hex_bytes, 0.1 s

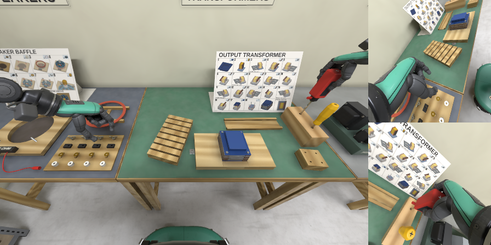R 548 282 469, 0 100 0, -2 0 100, 36, tips 14 22 124, 20 72 126, 3 74 125, -12 66 122, -28 67 109. L -265 349 280, 12 99 -12, -70 -1 -71, 26, tips 15 -18 125, 15 -75 126, 6 -43 74, -10 -40 66, -22 -39 60. Base. Head 0 42. Camera 515, 0 73 68, 100 0 0

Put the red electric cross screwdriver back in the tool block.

8047FE82C7FE80F800C7E800800800800800800800800800800800800800800800800800800800800800BB2800800800800800800800800800800800800800800800800800800800800
